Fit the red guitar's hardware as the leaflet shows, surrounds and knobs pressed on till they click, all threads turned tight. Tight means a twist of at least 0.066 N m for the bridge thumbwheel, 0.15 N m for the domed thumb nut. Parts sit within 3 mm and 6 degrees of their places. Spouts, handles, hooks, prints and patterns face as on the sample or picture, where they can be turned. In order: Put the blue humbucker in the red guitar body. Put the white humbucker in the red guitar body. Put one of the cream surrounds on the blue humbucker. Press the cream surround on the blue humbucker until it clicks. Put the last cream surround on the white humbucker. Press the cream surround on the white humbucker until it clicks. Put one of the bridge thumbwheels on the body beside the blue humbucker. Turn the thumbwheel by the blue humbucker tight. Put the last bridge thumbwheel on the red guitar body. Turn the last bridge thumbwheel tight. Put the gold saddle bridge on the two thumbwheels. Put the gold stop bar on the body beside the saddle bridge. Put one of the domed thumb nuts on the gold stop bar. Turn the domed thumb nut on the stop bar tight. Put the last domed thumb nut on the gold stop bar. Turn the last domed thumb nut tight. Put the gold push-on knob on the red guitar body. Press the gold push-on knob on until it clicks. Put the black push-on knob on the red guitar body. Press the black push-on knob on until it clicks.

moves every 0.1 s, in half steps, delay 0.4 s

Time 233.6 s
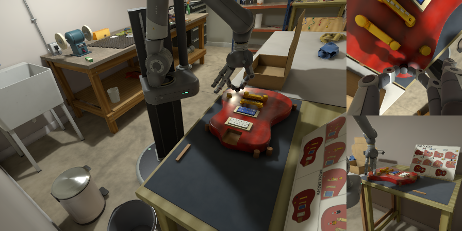C535 R566615459500600499400500501016t500478675i530605672m500517677r470608670e489487481

hold
Rt500505499i500501499m500493498
R500498500t500501500i500501500m500499500
Rt500499500m500501500
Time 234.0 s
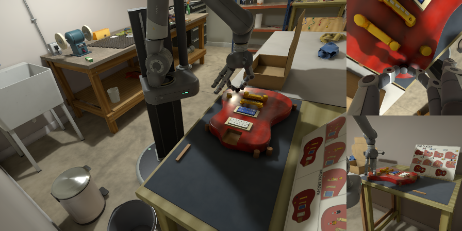C535 R566615459500600499400500501016t500477675i530605672m500517677r470608670e489487481

Rt500497500i500502499m500503500
Rt500496499i500501500m500503499
Ri500499501m500503500
Rt500499500i500505496m500504500r500505496
Rt500499501i500508495r500509494
R500496500i500515489m500503501r500513490
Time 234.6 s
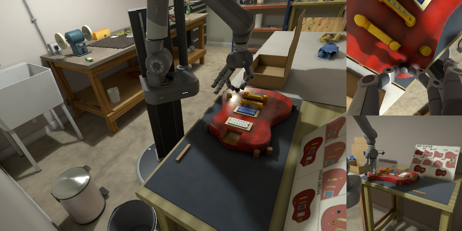C535 R566615459500600499400500501022t500474675i530606671m500520678r470608670e489487481

R500480500i500512491m500502500r500511491
R494466500502500500500i500510492r500508494
R472476501m500501500r500504496
R454492500i500503497r500502498
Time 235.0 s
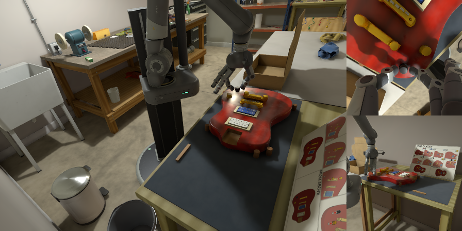C535 R566615459500600499400500501027t500473676i530611668m500524678r470614666e489487481

R464502500i500502498r500502498
Ri500502498r500503497
R500504500i500504496r500505496
hold
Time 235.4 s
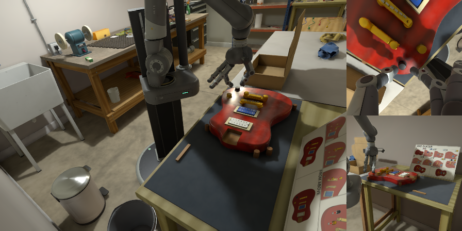C535 R561610459501600500400501501029t500472676i530623659m500525678r470621660e481486482

Rr500503497
Ri500504496
hold
R500506500
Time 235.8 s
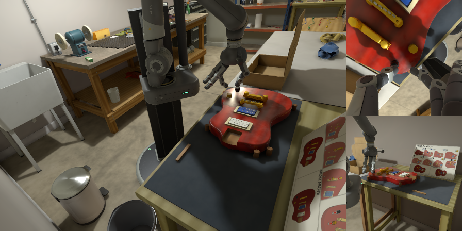C535 R559610459500600500400500501029t500472676i530622660m500525678r470623658e480486482

R500510500
R500514500
R498518500
R498522500t500498501
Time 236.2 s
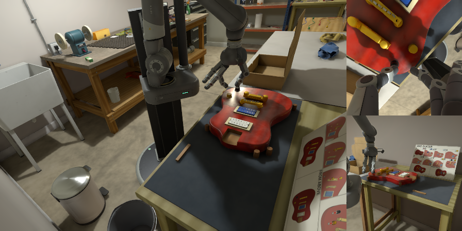C535 R559611459501600500400501501029t500473676i530622660m500525678r470625657e480486482

R496524500
R494526500t500496502
R494526500t500495503
hold
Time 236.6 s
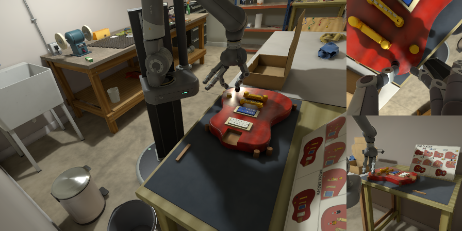C535 R560611459503600500400503501027t500475674i530622660m500525678r470625657e480486482

R494526500t500494503
Rt500494504
Rt500493504
Rt500492504
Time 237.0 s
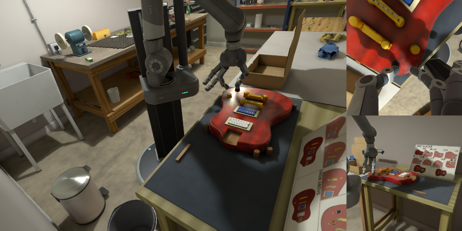C535 R560612459504600500400504501027t500475674i530622660m500525678r470625657e480486482

Rt500492504
R496524500t500486504m500505500
R496500500t500475504m500513500
R496472498498500506500t500463502m500521500
R503444482494500498500t500459498m500525500
R502428464492500492500t500475498m500526500
R503438440493500488500t500488499m500520500
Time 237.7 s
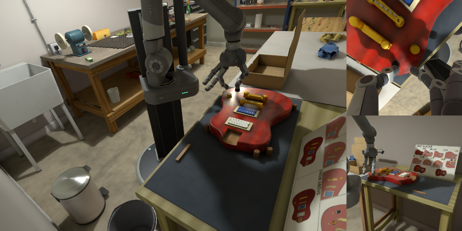C535 R559611459503600500400503501032t500473675i530622660m500528678r470625657e479486482

R507454426491500488500t500498500
R508466418491500488500
R508470418491500486500
R505474428493502488500
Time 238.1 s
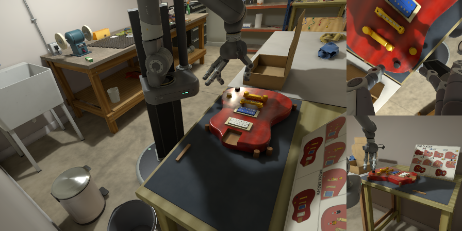C535 R559599453507600496400508501102t500433676i530622660m500558679r470625657e470486484

R505478442492500490500
R504488466
hold
hold
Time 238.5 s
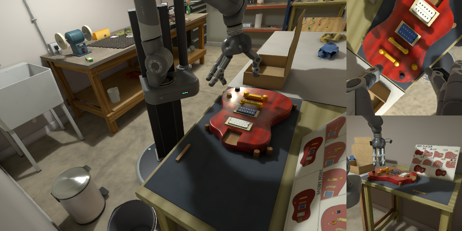C535 R561591435518598490402518500109t500432676i530622660m500565678r470625657e468486484

hold
hold
hold
hold
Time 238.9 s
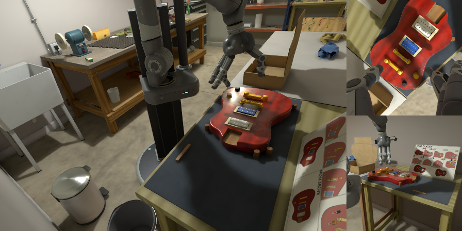C535 R562589429521597487402521499109t500432676i530622660m500565678r470625657e468486484

hold
hold
hold
hold
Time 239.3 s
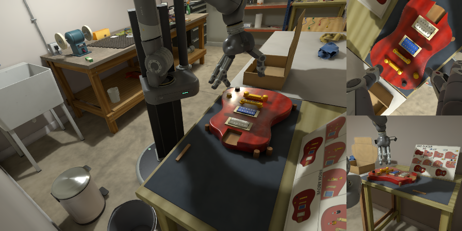C535 R562589429521597487402521499109t500432676i530622660m500565678r470625657e468486484

hold
hold
hold
hold
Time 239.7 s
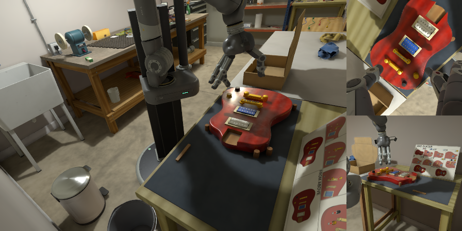C535 R562589429521597487402521499109t500432676i530622660m500565678r470625657e468486484

done
